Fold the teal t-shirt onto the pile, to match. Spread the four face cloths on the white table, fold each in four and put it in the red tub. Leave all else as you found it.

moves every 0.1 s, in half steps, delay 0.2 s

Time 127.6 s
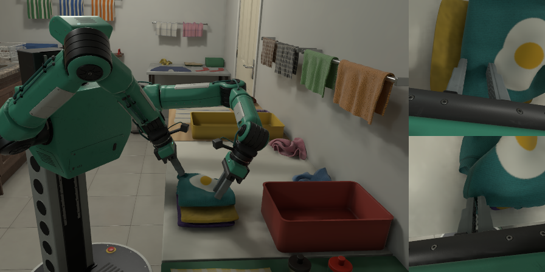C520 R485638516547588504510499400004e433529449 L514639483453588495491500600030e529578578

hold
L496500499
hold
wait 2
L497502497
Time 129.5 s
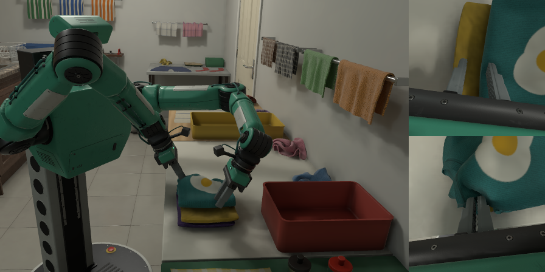C520 R487639506547588504510500400004e429530441 L515640472453588495491500600030e528579566

Re501502496
hold
hold
hold
hold
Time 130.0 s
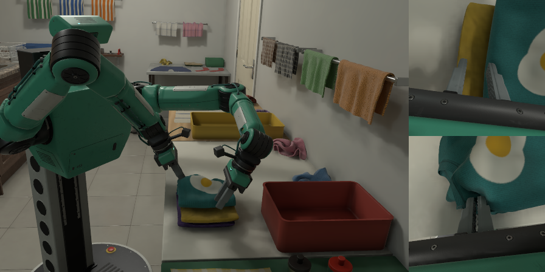C520 R487638505547588504510499400004e429529440 L515640472453588495491500600030e528579566

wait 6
L498498500500500500512
L496490501
L493484502
L490482506500498500500
L489484512
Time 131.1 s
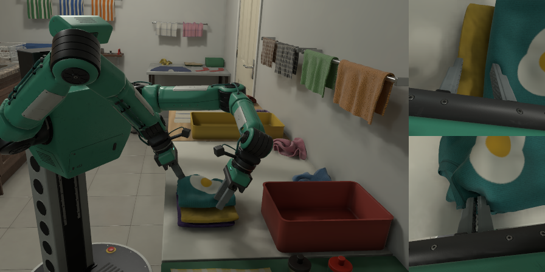C520 R487639505547588504510499400004e429529440 L515638472453588495491500600042e528578566

L485490517
L482496520
L488508515
L494516507
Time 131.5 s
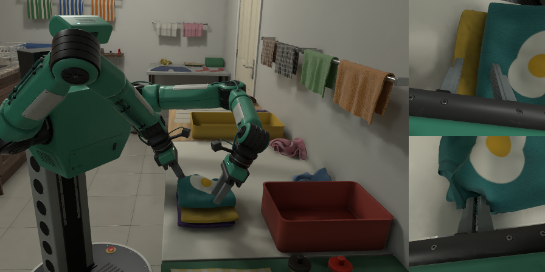C520 R487638505547588504510499400004e429529440 L512637475453588495490500599042e528577570

L496520499
L498518500
L498512500
hold
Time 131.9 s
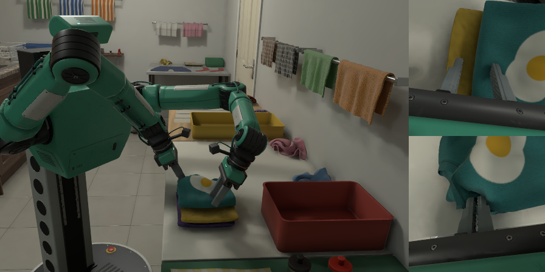C520 R487639505547588504510499400004e429529440 L511641476453588495490500599042e529579571

hold
hold
L498498500500500498495
hold
L496498501500500500495
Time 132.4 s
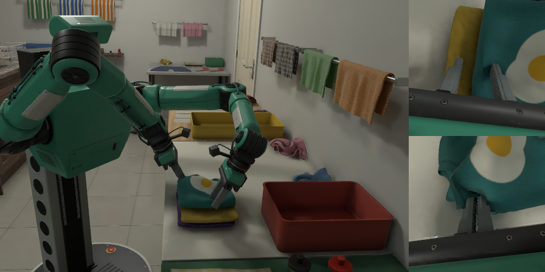C520 R487638505547588504510499400004e429529440 L512641476453588495490500599038e529580570

hold
L498498500500500500495
L498498500
L498498500500500500495
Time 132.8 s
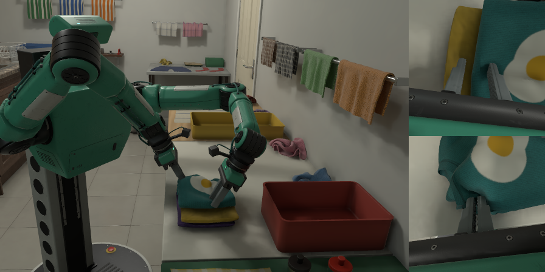C520 R487638505547588504510499400004e429529440 L511641476453588495490500599028e529580570

hold
L498498500500500500495
hold
L496498501500500500495
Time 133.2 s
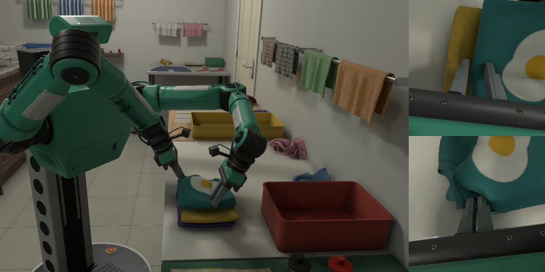C520 R487638505547588504510499400004e429529440 L512641476453588495490500599018e529580570

hold
L498498500500500500496
hold
L498498500500500498497
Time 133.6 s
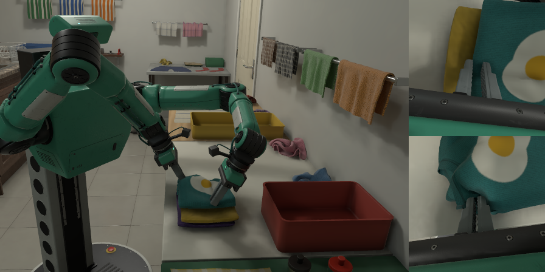C520 R487638505547588504510499400004e429529440 L511641476453588495490500599009e529580570

hold
L498498501500500500497
hold
hold
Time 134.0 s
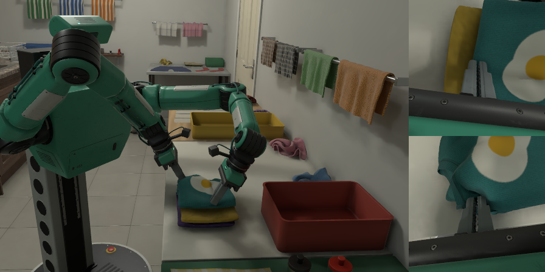C520 R487638505547588504510499400004e429529440 L511641476454588495490500599000e529580570

hold
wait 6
L496488499500500500540e498488493
L497478497500500500540e497486495
L497480495500500500536
